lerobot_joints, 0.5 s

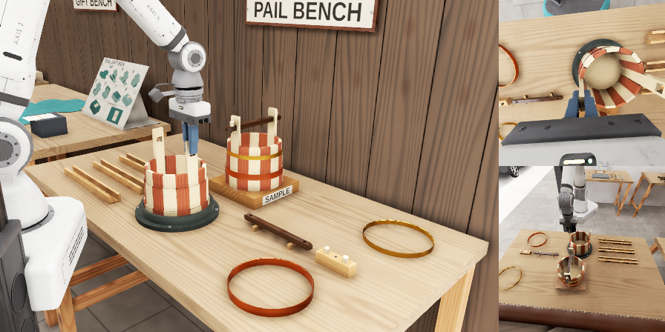R joints 61 15 122 0 43 -6, 265 -367 207, 1 -1 -100, 82 57 0, 9. Torso joints 506. Base. Camera -790 -354 547, 93 -14 -35, -15 -99 1
{"j1.pos": 60.9, "j2.pos": 14.6, "j3.pos": 122.2, "j4.pos": 0.2, "j5.pos": 42.6, "j6.pos": -5.5, "grip.pos": 8, "t1.pos": 506.4, "forward.pos": 0.0, "left.pos": 0.0, "turn_left.pos": 0.0}

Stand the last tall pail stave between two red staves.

{"j1.pos": 60.9, "j2.pos": 14.6, "j3.pos": 122.2, "j4.pos": 0.2, "j5.pos": 42.6, "j6.pos": -5.5, "grip.pos": 25, "t1.pos": 506.3, "forward.pos": 0.1, "left.pos": 0.0, "turn_left.pos": 0.0}
